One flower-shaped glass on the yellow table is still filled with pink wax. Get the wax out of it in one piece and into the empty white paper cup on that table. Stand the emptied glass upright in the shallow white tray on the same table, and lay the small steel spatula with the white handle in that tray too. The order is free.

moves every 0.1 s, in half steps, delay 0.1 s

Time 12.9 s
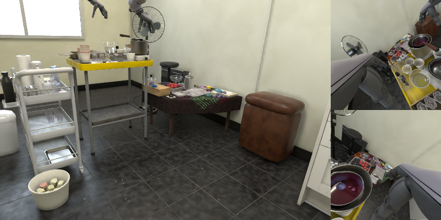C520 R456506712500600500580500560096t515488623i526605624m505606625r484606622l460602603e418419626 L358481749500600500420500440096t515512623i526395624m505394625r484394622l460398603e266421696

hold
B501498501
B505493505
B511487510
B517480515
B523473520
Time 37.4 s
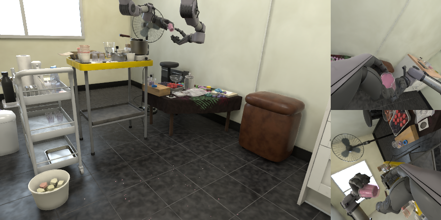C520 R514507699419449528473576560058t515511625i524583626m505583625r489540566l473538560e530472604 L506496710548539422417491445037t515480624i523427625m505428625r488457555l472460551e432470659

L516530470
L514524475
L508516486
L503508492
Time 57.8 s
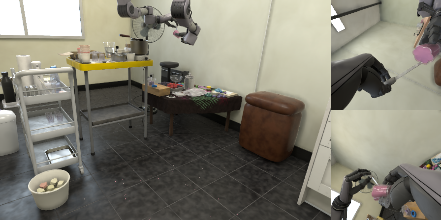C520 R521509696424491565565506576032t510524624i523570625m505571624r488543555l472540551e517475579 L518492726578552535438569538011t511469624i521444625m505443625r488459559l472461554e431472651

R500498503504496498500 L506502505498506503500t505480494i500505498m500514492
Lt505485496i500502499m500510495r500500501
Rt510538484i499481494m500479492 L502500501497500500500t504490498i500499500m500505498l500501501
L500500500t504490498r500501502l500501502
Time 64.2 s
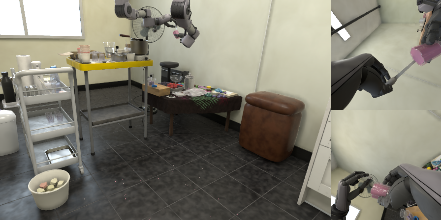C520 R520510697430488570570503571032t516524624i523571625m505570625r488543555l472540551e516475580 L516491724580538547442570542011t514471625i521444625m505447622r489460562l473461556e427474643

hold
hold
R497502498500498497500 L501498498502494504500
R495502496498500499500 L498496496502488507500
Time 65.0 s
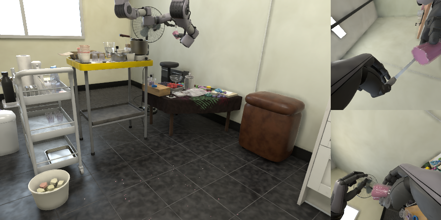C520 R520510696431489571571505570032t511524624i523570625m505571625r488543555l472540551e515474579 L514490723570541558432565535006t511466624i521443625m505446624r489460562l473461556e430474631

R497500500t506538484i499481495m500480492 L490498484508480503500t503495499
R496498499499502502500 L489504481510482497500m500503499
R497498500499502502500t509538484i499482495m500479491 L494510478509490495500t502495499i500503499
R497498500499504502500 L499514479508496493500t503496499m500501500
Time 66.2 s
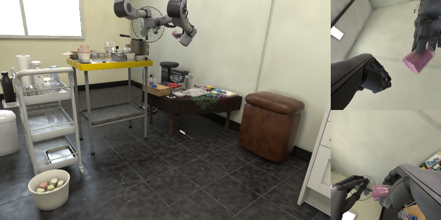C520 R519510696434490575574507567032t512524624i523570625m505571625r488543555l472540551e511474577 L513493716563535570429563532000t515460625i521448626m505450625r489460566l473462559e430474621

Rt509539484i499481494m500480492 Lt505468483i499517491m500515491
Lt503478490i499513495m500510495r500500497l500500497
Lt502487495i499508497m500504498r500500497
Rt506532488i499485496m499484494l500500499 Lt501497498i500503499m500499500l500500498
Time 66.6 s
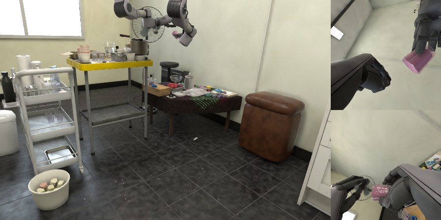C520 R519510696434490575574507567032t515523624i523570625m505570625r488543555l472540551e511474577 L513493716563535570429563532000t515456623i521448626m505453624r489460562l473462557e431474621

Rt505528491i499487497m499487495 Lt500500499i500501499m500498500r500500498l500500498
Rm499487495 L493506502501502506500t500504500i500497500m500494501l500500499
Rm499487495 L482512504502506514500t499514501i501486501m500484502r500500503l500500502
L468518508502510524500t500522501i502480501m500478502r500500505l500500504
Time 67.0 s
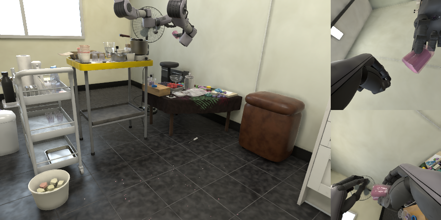C520 R519510696434490575574507567032t516523624i523571625m505570625r488543555l472540550e511474577 L513494716562536569429562532000t515458623i521447625m505450624r489460560l473462555e430474621

L457522510500512533500t500521500i502480500m500480500r500500505l500500504
L449524513499510537500t500513500r500500503
L441524517498508539500t500505500
L437520522498502539500
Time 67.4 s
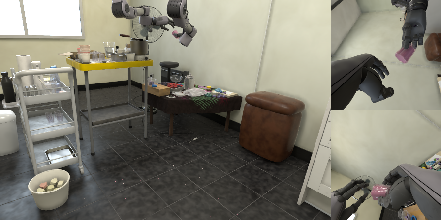C520 R519510696434490575574507567033t516523624i523571625m505570625r488543555l472540550e511474577 L504499718559549565420546538039t514480624i523426626m505427625r489460565l473462559e426474624

L430518524496498540500
L430514524495496539500t501499500i500501499
Rt502528491i500486496 L423510526495492539500
L422506528496488538500i500501500
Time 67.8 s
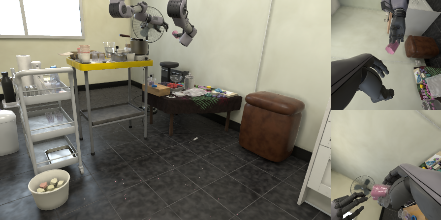C520 R519510696434490575574507567033t516523624i523571625m505570625r488543555l472540550e511474577 L490503723543565563410523537042t514481624i523425626m505425625r489460566l473462559e421475628

L419502528497486536500
L422496528497484533500
L425490525498482532500
L442490518499484524500
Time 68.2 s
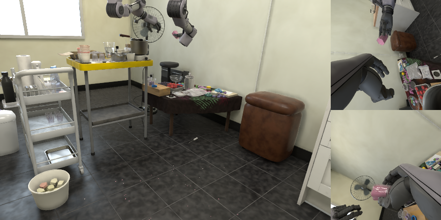C520 R519510696434490575574507567033t515523624i523570625m505570625r488543555l472540550e511474577 L470504730516575564404497527040t515481624i523426626m505425625r489460566l473462559e415475632

L463492512500488516500
L482496506501494508500
L492500504499498504500
hold
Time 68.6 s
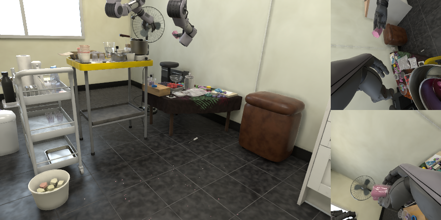C520 R519510696434490575574507567033t515523624i523570625m505570625r488543555l472540550e511474577 L462502732504576565403488520040t515481624i523426626m505425625r489460566l473462559e414475633

L500500500
hold
hold
hold
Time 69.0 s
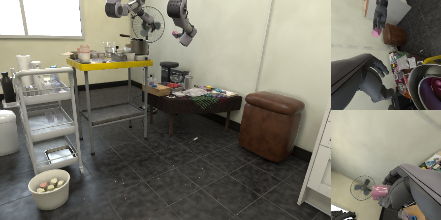C520 R519510696434490575574507567033t515523624i523570625m505570625r488543555l472540550e511474577 L462502732503576565403487520040t515481624i523426626m505425625r489460566l473462559e414475633

B502500497
B505499490
B510498482
B515498473
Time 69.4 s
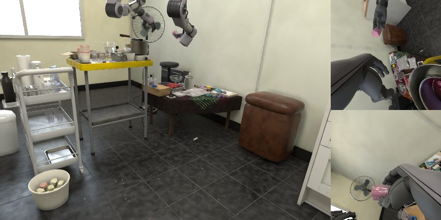C520 R521510696436490576575507565033t515523624i523570625m505570625r488543555l472540550e512474578 L465502733504576565403487522040t515481624i523426626m505425625r489460566l473462559e416475636

B520497464
B524496456
B527495450
B531495443
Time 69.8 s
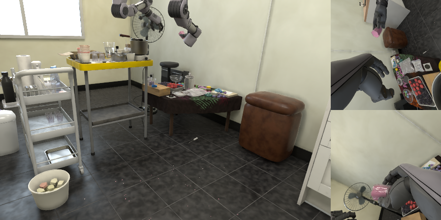C520 R537510697444490582582507557033t515523624i523570625m505570625r488543555l472540550e515474581 L485502740511576564406487532040t515481624i523426626m505425625r489460566l473462559e427475649

B535494436
B537493431
B540492425
B543491420
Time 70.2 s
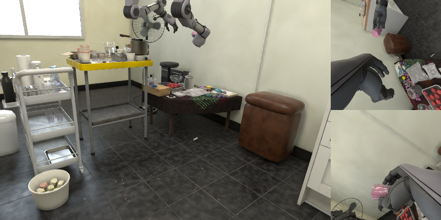C520 R562510694460490591591507540032t515523624i523570625m505570625r488543555l472540550e519474584 L519502746523576561414487549040t515481624i523426626m505425625r489460566l473462559e447475669

B545491418
B545491417
B545491416
B545490414
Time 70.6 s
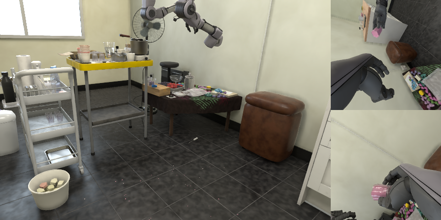C520 R595510683483490598598507518032t515523624i523570625m505570625r488543555l472540550e526474587 L565502744537576553428487568040t515481624i523426626m505425625r489460566l473462559e476475686

B547490413
B546490414
Rt504530490i500486496m499486495l500500501 B546491416
Rt504532489i499484496m499485495 B544491419
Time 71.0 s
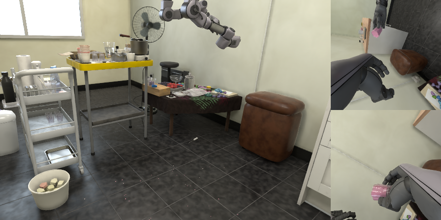C520 R621510667505490599600507496032t515523624i523570625m505570625r488543555l472540550e532474588 L605502733547576544444487582040t515481624i523426626m505425625r489460566l473462559e502475695

Rt505534488m499484494 B542492422
Rt505536486i499482495m500483493 B539492427
Rt505537485i499481495m500482493 B537493430
Rt505539484i499480494m500481492 B534494436
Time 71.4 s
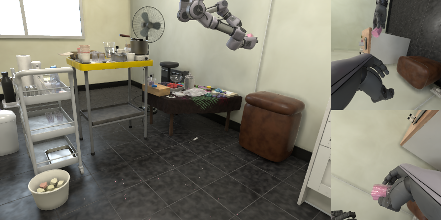C520 R643510645527490596596507473032t515523624i523571625m505570625r488543555l472540551e539474587 L643502712556576532464487593040t515481624i523426626m505425625r489460566l473462559e534475699

Ri499480494 B530495444
Ri499480494 B527495450
B523496458
B519497466
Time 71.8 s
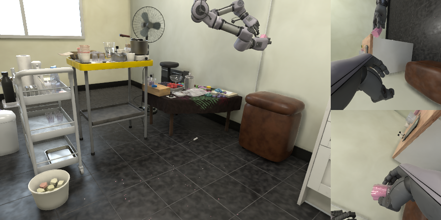C520 R657510625543490590590507457032t515524624i523570625m505570625r488543555l472540551e544474586 L668502691561576522481487597040t515481624i523426626m505425625r489460566l473462559e558475697

L499500502 B514498474
B510499482
B505500491
hold
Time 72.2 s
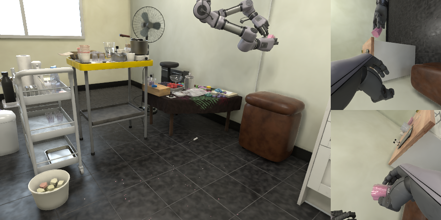C520 R662510614551490586586507450032t515524624i523570625m505570625r488543555l472540551e547474585 L679502679562576517489487599040t515481624i523426626m505425625r489460566l473462559e570475694

hold
hold
hold
L500502500t500501500i500501500
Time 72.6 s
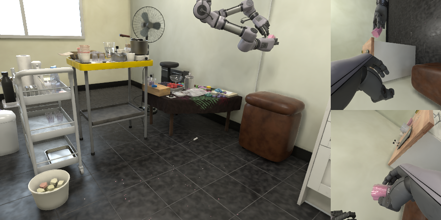C520 R662510614551490586586507450032t515523624i523570625m505570625r488543555l472540551e547474585 L679502679562576517489487599040t515481624i523426626m505425625r489460566l473462559e570475695

L493508502498494506500t500497500i500503500m500503500
L489518504495486513500t500491499i500505499m500504499r500500499
L482528506491480518500t500500501i500502500m500501500r500500501
L478536508490476523500t500499500i500502500m500501500r500500501
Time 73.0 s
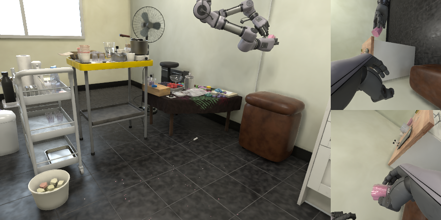C520 R662510614551490586586507450032t515523624i523570625m505570625r488543555l472540551e547474585 L677504680558579518485489598035t515478624i523428625m505427625r489460566l473462559e569475694

L474538510489472524500t501487497i499507499m500507498r500500499l500500499
L475538509489470524500t499500500i500499500m500501500r500500499l500500501
L473538509490470525500t500503501r500500499
L474534507490470525500r500500501l500500501
